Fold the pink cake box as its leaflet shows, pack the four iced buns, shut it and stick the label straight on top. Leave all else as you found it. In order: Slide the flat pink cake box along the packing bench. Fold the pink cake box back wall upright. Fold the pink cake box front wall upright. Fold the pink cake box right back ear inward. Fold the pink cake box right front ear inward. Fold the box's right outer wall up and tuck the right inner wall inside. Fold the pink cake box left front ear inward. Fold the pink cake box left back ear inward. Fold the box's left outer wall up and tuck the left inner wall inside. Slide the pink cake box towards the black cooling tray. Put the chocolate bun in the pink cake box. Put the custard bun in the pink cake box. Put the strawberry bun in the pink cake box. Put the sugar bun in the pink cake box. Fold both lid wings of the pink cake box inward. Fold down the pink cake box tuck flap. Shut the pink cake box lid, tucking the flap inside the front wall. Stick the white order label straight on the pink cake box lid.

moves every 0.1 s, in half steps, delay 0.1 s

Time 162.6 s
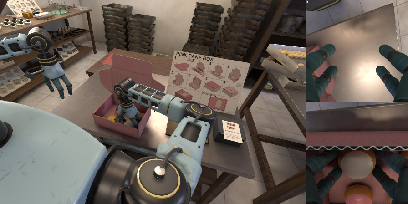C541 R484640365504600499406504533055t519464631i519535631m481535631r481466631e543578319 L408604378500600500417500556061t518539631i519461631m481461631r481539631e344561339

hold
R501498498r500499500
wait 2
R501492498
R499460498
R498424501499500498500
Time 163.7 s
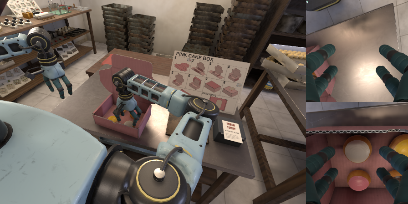C541 R484627365505600499406505533062t519461631i519539631m481539631r481461631e544573321 L408604378500600500417500556061t518539631i519461631m481461631r481539631e344561339

R580420467498482501500
R605442458499476502500
R622460453499472502500
R630468451499470502500
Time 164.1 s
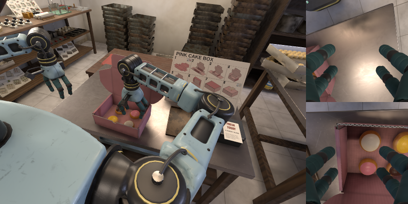C541 R493613362505600499404505526062t519461631i519539631m481539631r481461631e552567316 L408604378500600500417500556061t518539631i519461631m481461631r481539631e344561339

R631472449499470502500
R631472449499472502500
R631474449499472504500
R631474449499472504500e558480390
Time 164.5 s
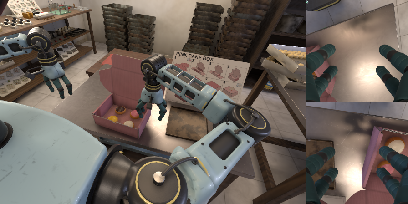C541 R515608354503600500400503509062t519461631i519539631m481539631r481461631e568565297 L408604378500600500417500556061t518539631i519461631m481461631r481539631e344561339

R631474449499470504500
R626474452501472502500
R594482463501480502500
R556488476500488500500
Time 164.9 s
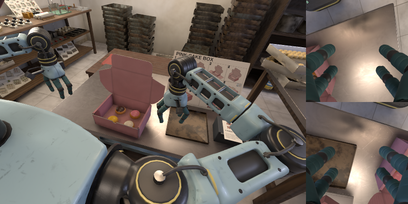C541 R533605347500600500400500495062t519461631i519539631m481539631r481461631e574563284 L408604378500600500417500556061t518539631i519461631m481461631r481539631e344560339

hold
hold
hold
hold
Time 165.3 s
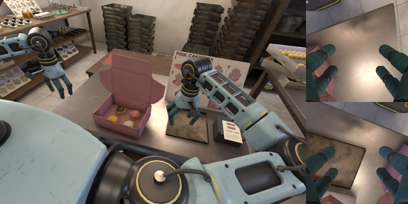C541 R540603345500600500400500490062t519461631i519539631m481539631r481461631e576562278 L409604378500600500417500556061t518539631i519461631m481461631r481539631e344560339

R499500498
hold
R498500499
hold
R498500499
hold
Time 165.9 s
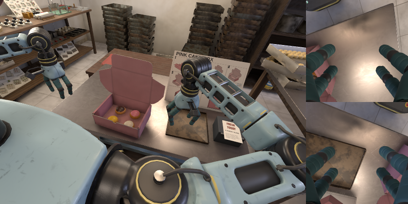C541 R540603345500600500400500490062t519461631i519539631m481539631r481461631e576562278 L408604378500600500417500556061t518539631i519461631m481461631r481539631e344560339

hold
B497503497
B487511490
B475521481
B468527475
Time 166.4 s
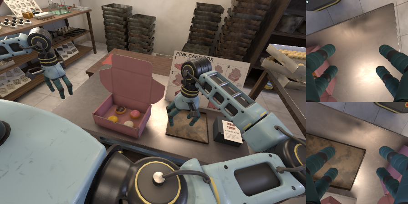C541 R539604343500600500400500491062t519461631i519539631m481539631r481461631e574562275 L409604378500600499418500557061t518539631i519461631m481461631r481539631e343560338

B469526476
B477519483
hold
hold
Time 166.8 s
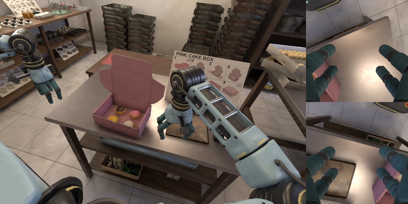C541 R529602326501600501400501498062t519461631i519539631m481539631r481461631e562562258 L401603369501600500422500562061t518539631i519461631m481461631r481539631e335560336

hold
hold
hold
hold
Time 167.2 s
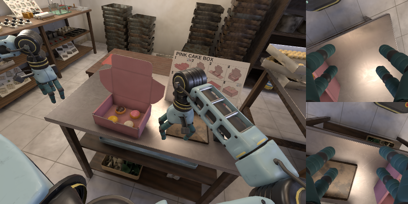C541 R531604328500600500400500498062t519461631i519539631m481539631r481461631e561562258 L403604371500600499422500563061t518539631i519461631m481461631r481539631e335560336

hold
hold
hold
hold
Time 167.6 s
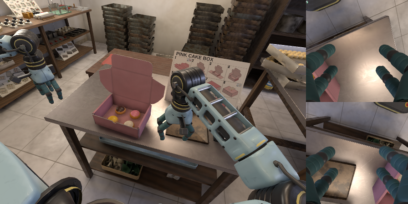C541 R530603327500600500400500498062t519461631i519539631m481539631r481461631e561562258 L402604370500600500422500562061t518539631i519461631m481461631r481539631e335560336

hold
hold
hold
hold
